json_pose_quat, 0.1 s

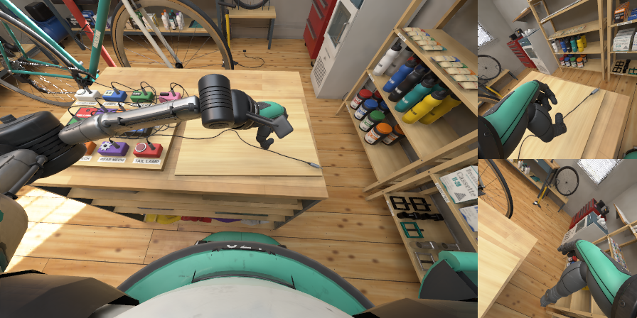R 573 -301 426, 0 0 -100, 100 0 0, 96, tips 15 -12 123, 21 106 124, 4 106 125, -13 107 122, -28 104 102. L 388 -75 132, -3 -27 -96, -81 57 -14, 10, tips 18 -29 106, 18 -65 107, 6 -44 74, -10 -41 66, -21 -39 59. Base. Head 3 53. Camera 123 3 468, 51 3 -86, 5 -100 -1
{"right": {"position": [0.573, -0.301, 0.426], "rotation": [0.001, 0.707, 0.707, -0.001], "gripper": 0.096, "thumb": [0.015, -0.012, 0.123], "index": [0.021, 0.106, 0.124], "middle": [0.004, 0.106, 0.125], "ring": [-0.013, 0.107, 0.122], "little": [-0.028, 0.104, 0.102]}, "left": {"position": [0.388, -0.075, 0.132], "rotation": [0.074, 0.449, -0.883, 0.115], "gripper": 0.010, "thumb": [0.018, -0.029, 0.106], "index": [0.018, -0.065, 0.107], "middle": [0.006, -0.044, 0.074], "ring": [-0.010, -0.041, 0.066], "little": [-0.021, -0.039, 0.059]}, "base": [0.000, 0.000, 0.000], "head": [0.051, 0.920]}

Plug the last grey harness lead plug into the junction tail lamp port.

{"right": {"position": [0.572, -0.300, 0.426]}, "left": {"position": [0.386, -0.121, 0.109], "rotation": [0.130, 0.493, -0.850, 0.128], "ring": [-0.010, -0.041, 0.067]}}
